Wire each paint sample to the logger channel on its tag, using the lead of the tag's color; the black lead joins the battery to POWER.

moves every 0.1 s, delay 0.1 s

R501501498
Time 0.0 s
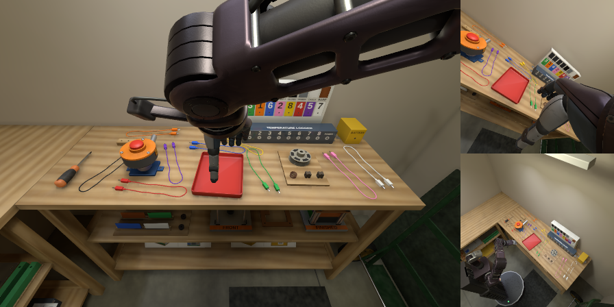C539 R499554313500600499519501598080t513490603i518589604m503590605r489590602l476588586e562490265 E511540

Rm500498500
Ri498500500m500484499r500491501l500498501
R503501500i496500500m500463488r500464495l502480506
Ri496500500m501454468r502447472l505455497
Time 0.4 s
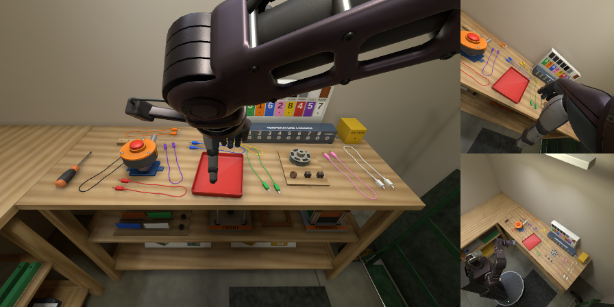C539 R499553313500600499520501598080t513490603i517589604m503578605r489583603l477586587e561489265 E511540

Ri497500500m502466464r502458456l506449473
R502501499m501486474r502482464l503470461
Rl501491472
Rm500499495l500500487
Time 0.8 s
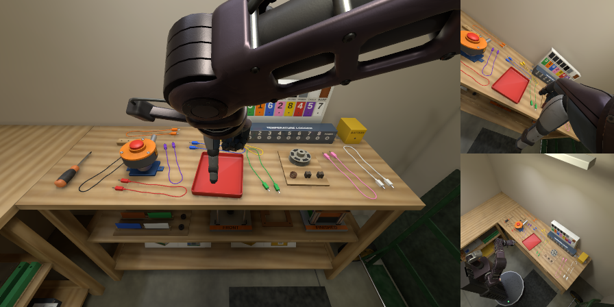C539 R499554313500600499520501598060t513489603i513589604m505537567r491533561l482532558e561490265 E511540

Rm500500496r500500496l501500495
R502501500500499500500
R503503502500495499500r500500498
R504507504499489497500e490511517
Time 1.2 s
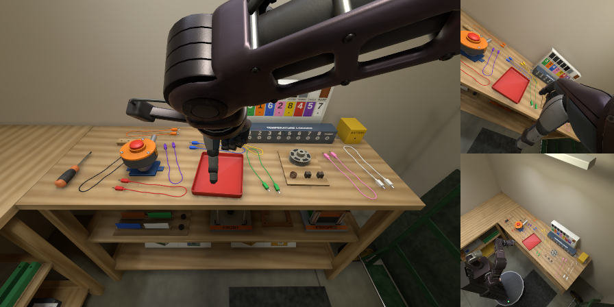C539 R499554313500600499518501598061t513489603i513589604m505537562r492533556l482533550e561490265 E511540

R505511508499482495500e497519525
R506514512500475494500e502526531
R509518516502470492500e507533534
R511521519504467491500e511541535
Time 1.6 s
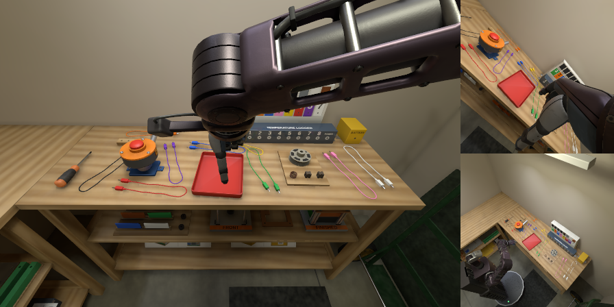C539 R500558317508600500489501599061t513489603i513589604m505537562r492533556l482533550e568497272 E511540

R514524521507466490500e513549534
R518526524510466489500e515555531
R521527525513468488500e514558526
R525528525515471487500e514558519
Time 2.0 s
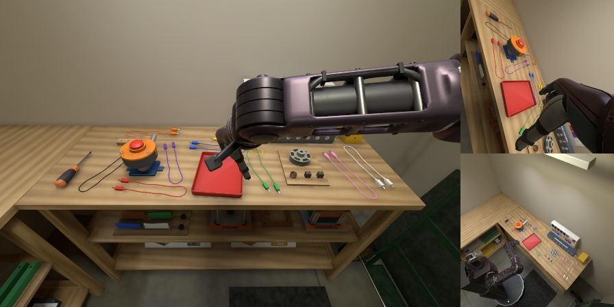C539 R506568327519596518444496583061t513489603i513589604m505537562r492533556l482533550e581517282 E511540

R527529523515475487500e511556513
R529528520515480486500e507553509
R529525517515484486500e505547505
R526521512513488487500e502537503
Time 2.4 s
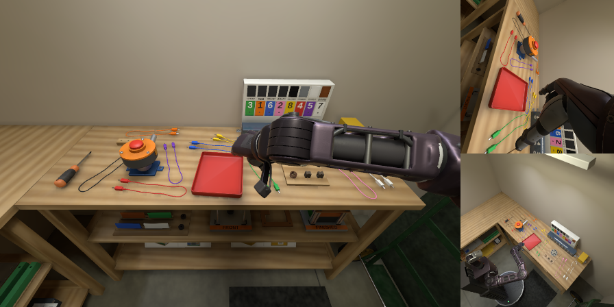C539 R517578338527585545419495558061t513489603i513589604m505537562r492533556l482533550e593542284 E511540

R521517508510492489500e497527505
R515513505506495492500e492518506
R508507502503498496500
R504502500
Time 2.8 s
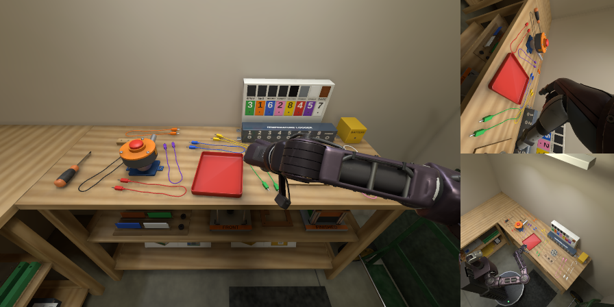C539 R525584342532575558413500549061t513489603i513589604m505537562r492533556l482533550e598555281 E511540

hold
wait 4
R502501498
hold
hold
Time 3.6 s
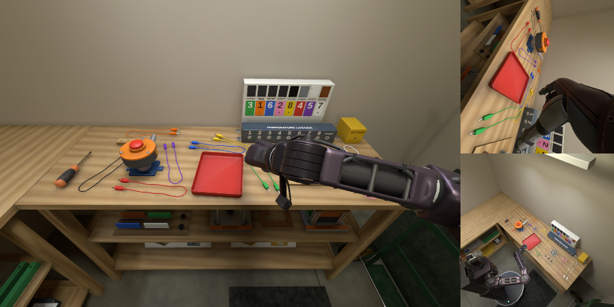C539 R525584341533574558413500549061t513489603i513589604m505537562r492533556l482533550e599555281 E511540

R502501499
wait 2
B505498500
B514493500
B524487499
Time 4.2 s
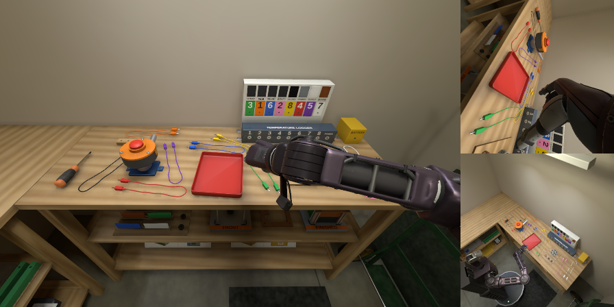C539 R525584341533574559413500549061t513489603i513589604m505537562r492533556l482533550e599556281 E511540

B533482499
B542477499
B549474499
B553472499
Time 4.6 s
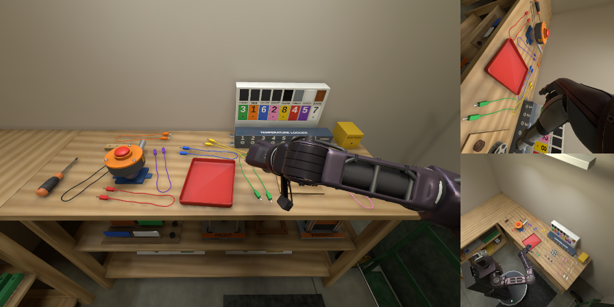C539 R526584341533574559413500549061t513489603i513589604m505537562r492533556l482533550e600556281 E511540

B556470499
B556469499
B555469498
B552470497
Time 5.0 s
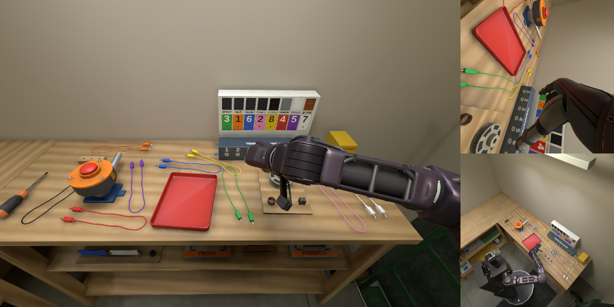C539 R524584342533574559413499549061t513489603i513589604m505537562r492533556l482533550e597556284 E512540

B548474499
B542478500
B533482502
B523488501
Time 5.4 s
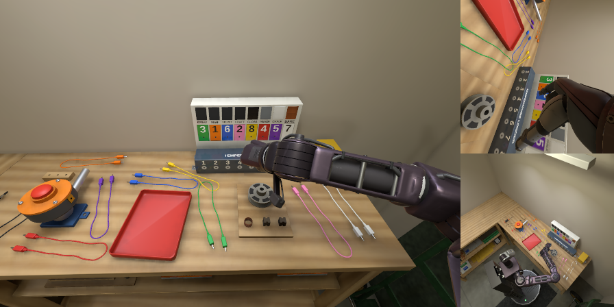C540 R520586343532575558413500549061t513489603i513589604m505537562r492533556l482533550e588556283 E511540

B512494500
hold
hold
hold
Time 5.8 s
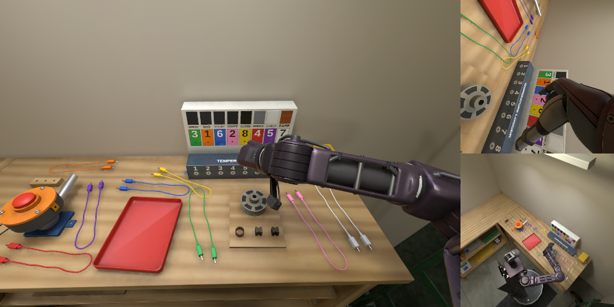C539 R519585342532574558413500549061t513489603i513589604m505537562r492533556l482533550e588556285 E511540

hold
hold
R514504503500495500500t500509501i500492501
R529507505500489500500t500512501i500489501
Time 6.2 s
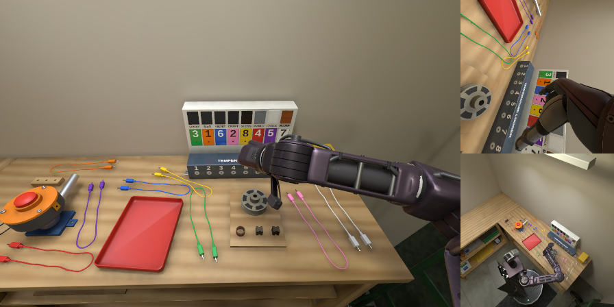C539 R520585343533574558413500549061t513489603i513589604m505537562r492533556l482533550e589556285 E511540

R541517507500483500500t500514501i500485501
R543527508500479500500t500512500i500487500
R540533508500478500500t500512500i500487500
R535534507500479500500t500513500i500488500
